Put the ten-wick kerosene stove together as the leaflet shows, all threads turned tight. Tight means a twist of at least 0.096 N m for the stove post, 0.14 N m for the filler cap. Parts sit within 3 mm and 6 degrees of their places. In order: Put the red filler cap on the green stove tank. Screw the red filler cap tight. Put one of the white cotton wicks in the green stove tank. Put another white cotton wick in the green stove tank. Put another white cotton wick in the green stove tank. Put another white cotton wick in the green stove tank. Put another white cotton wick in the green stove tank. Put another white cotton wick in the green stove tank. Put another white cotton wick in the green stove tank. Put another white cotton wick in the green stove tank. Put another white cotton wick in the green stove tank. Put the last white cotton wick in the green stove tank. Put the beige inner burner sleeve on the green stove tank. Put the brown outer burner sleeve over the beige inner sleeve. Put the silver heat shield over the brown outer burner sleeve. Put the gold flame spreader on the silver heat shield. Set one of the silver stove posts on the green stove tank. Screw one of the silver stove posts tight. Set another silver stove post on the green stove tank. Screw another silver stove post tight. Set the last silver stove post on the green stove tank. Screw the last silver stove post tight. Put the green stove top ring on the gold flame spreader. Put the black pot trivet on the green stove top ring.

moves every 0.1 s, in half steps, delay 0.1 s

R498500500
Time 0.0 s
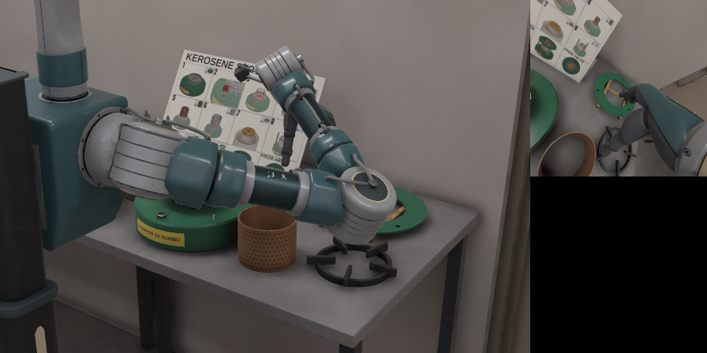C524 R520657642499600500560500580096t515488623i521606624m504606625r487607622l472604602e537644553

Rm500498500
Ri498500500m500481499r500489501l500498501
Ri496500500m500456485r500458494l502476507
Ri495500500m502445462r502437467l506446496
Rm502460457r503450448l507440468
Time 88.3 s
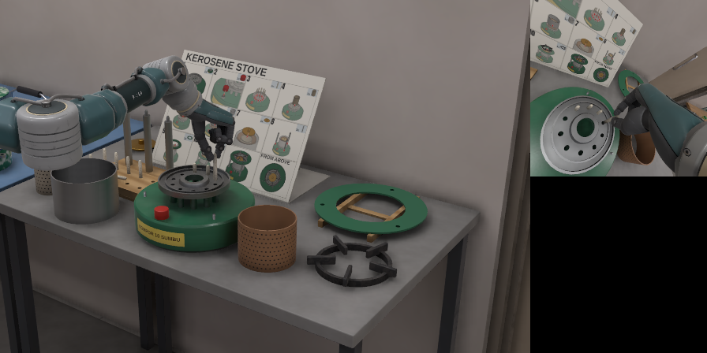C524 R475665658504600503582495557000t515539624i516557625m506544567r490541559l478540554e413621569

R496508500
R496506500t502506498
R498506500
R498508500
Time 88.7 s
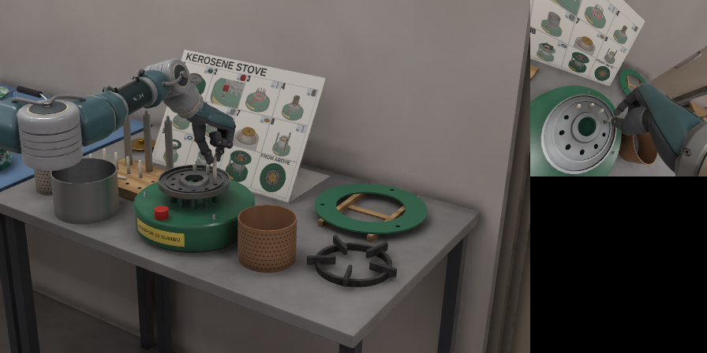C524 R475667658503600503582496557000t515539624i516557625m506544567r490541559l478540554e413621569

R498510500
R498510500
R498510500
R498510500
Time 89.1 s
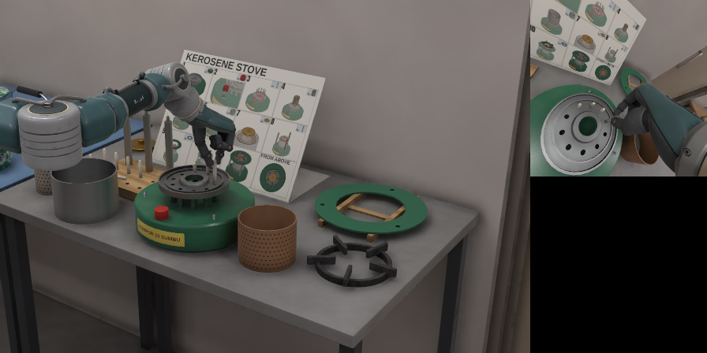C524 R475669658503600503582496557000t515539624i516557625m506544567r490541559l478540554e413621569

R498512502
R498512500
R496512500
R496510500
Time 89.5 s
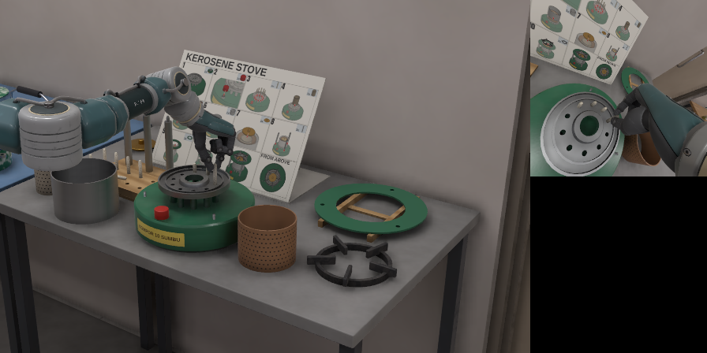C524 R475671658503600503582496557000t515539624i516557625m506544567r490541559l478540554e413621569

R498510500
R498510500
R498512500
R498512500
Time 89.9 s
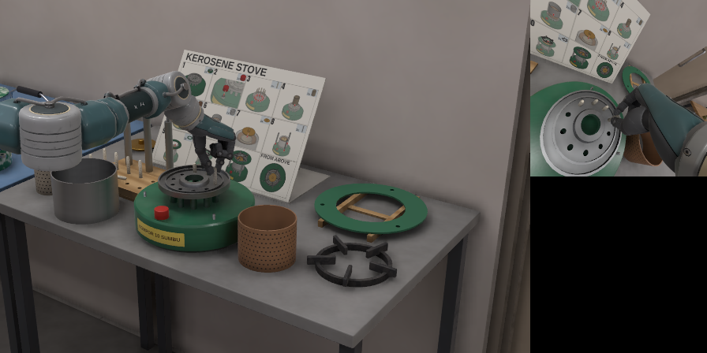C524 R475673658503600503582496557000t515539624i516557625m506544567r490541559l478540554e413621569

R498510500
R498508500
R498508502
hold
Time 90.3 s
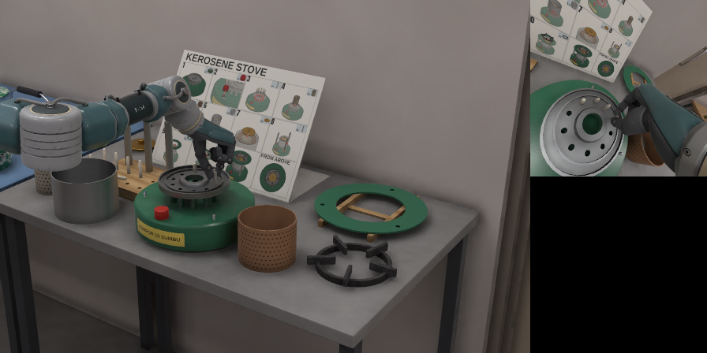C524 R475675658503600503582496557000t515539624i516557625m506544567r490541559l478540554e413622569

R496502500
hold
hold
R498502500t501504499i500496499
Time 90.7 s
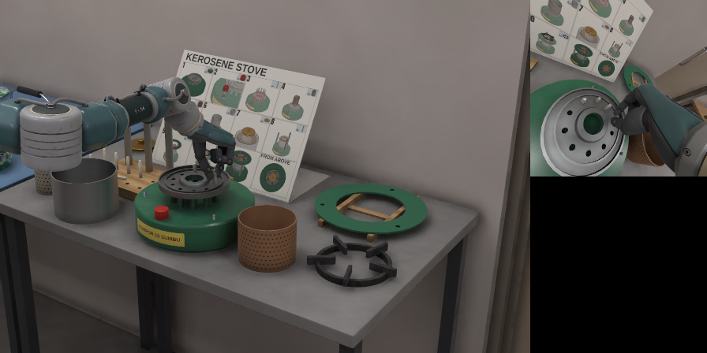C524 R475676658503600503582496557000t515539624i516557625m506544567r490541559l478540554e413621569

Rt500501500i500499500
Rt500499500i500501500
R498498500t500499500i500501500
R498486500t500498500i500502500
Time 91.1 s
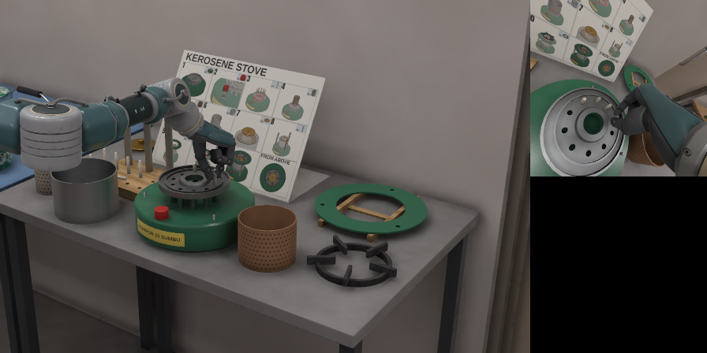C524 R475676658503600503582496557000t515538625i516558626m506544567r490541559l478540554e413621569

R496474502t500497500i500503500
R490466510500498500500t500492500i499507500m500500502r500500502l500500501
R481466519500496500500i499505500l500500502
R464478539500492500500m500500502
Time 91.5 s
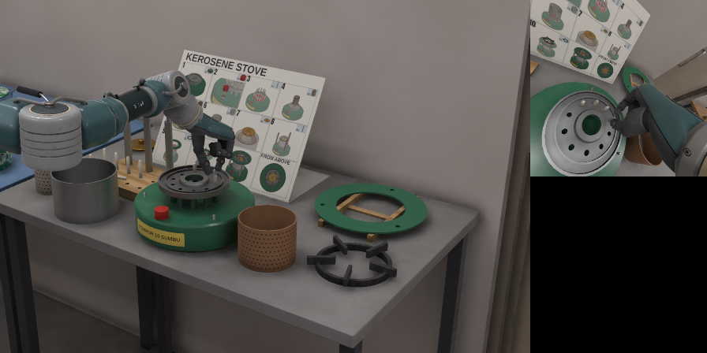C524 R474670659503600503582496558006t515532625i516563626m507544568r490541560l478540555e413621569

R448492558500490502500m500500502r500500502l500500502
R437504570498488502500m500500502r500500502
R433510575498486500500m500500502r500500502l501500502
R431514577500484500500m500500502r500500502e520522547
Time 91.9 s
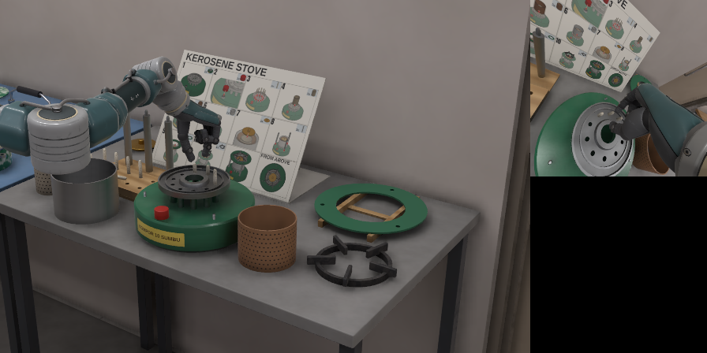C524 R463669672502600502577497564010t515529625i515564626m507544570r490541563l478540557e417626576

R431518575500484502500m500500502r500500502
R431520573498486502500m500500502l500500501
R433524571498488502500m500500502r500499501
R437524570500486500500r500499501l500499501
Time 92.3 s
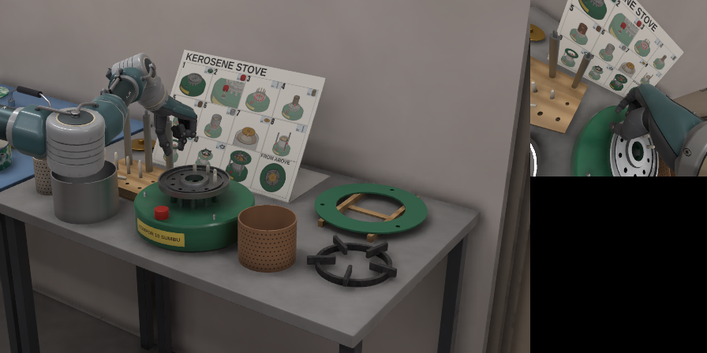C524 R448673688501600501569499572010t515529625i515565626m507544572r490541565l478540558e421632588

R441526566500486500500m500500502
R444526562500488500500
R448528558500490502500
R452532550500490502500
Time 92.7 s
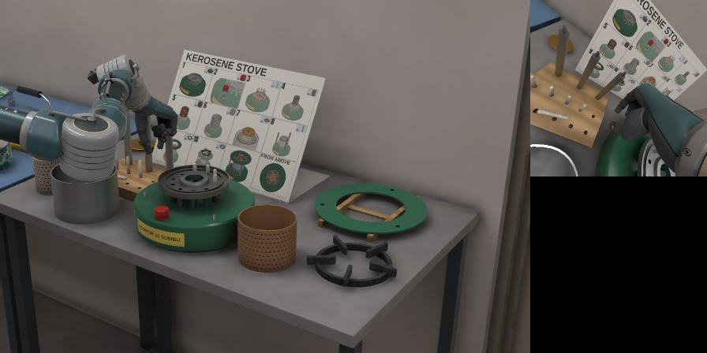C524 R436678702500600501562499578010t515529625i515565626m507544574r490540566l478539559e422639600

R458536542500492500500
R471540531500494500500
R483546517
R492540506
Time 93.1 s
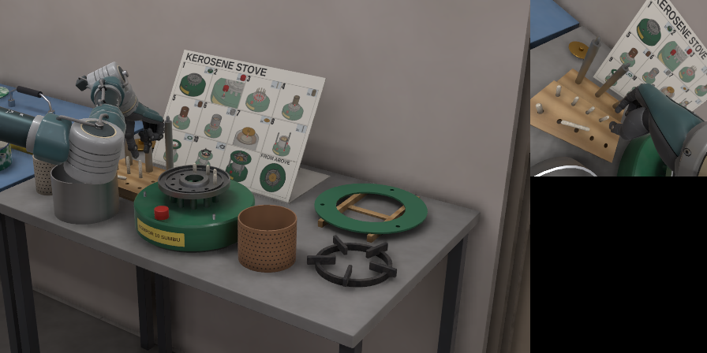C524 R429686711499600500558500582010t515529625i515565626m507544575r490540566l478539559e422644606

R496530502e498504500
R496516500
hold
hold
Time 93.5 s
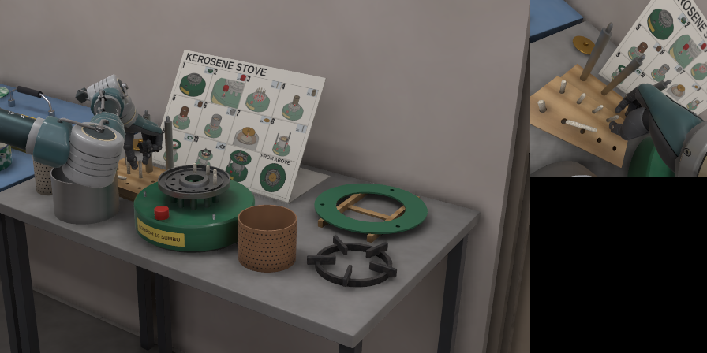C524 R428692711499600500558500581010t515529625i515565626m507544575r490540566l478539559e422645606

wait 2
Rt500506500i500494500
hold
Rt500506500i501494500
Rt500506500i501494500
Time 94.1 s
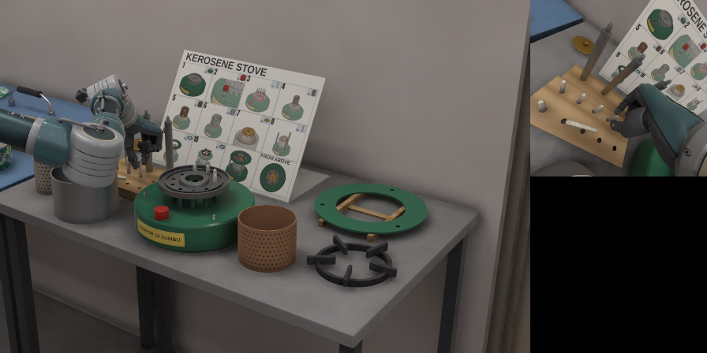C524 R428692711499600500558500581002t515535625i516559626m507544575r490540566l478539559e422645606

Rt500506500i501494500
Rt500504500
R498502500t501505498i501494498m500500499l501500500
Rt501506497i501493497m500500497r500500497l501501498
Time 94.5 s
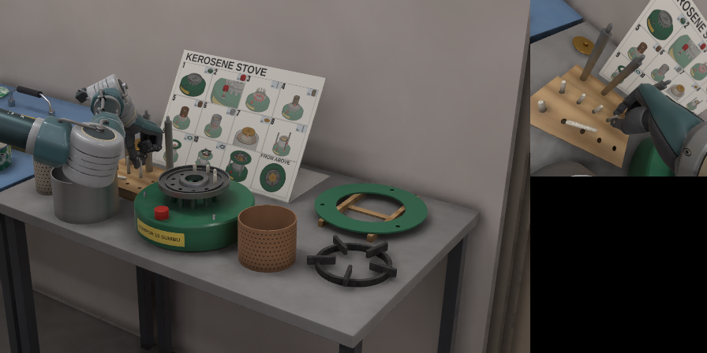C524 R428691711499600501558500581000t515537625i516556627m507544574r490540566l478539559e422645606

R498494500t501507497
R498480500m500500497r500500497l501500497
R498456498m500500497r500500497l500500498
R496434494
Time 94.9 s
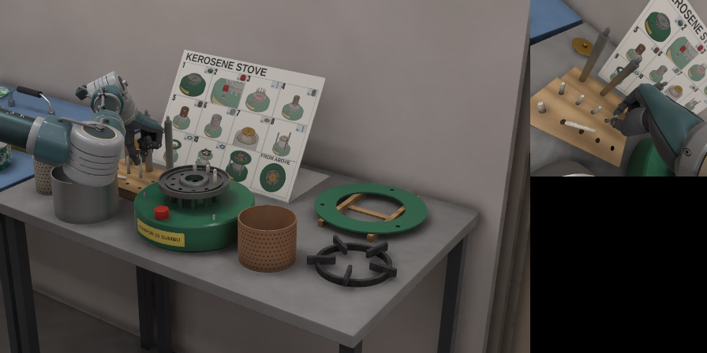C524 R428687711499600501558500582000t515537624i516556626m507544570r490540562l479540556e422644607

R497420480500498498500t500506498m500500497r500501498l500501498
R493414462
R490422440500496500500
R489438420500496500500m500500498r500501498l500500499
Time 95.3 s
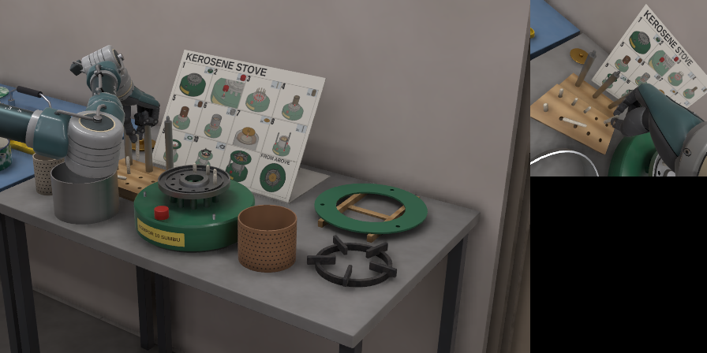C524 R427669703500600501557499582000t515537624i516556626m507544568r490541560l478541554e423636600

R488458405500496500500
R486474399500494500500
R490484396500492500500
R500486396500492500500
